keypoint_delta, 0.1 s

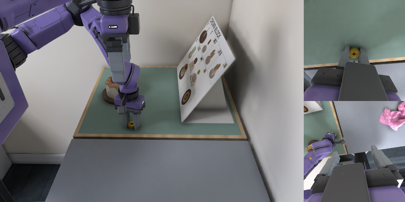R -77 271 513, 0 100 0, -3 0 -100, 94. L -90 599 678, 0 100 0, 94 0 -35, 29. Base. Camera 614, -2 59 81, 100 3 0

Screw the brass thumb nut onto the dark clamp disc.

R500500500 L500470500488500505512500496 B500500500
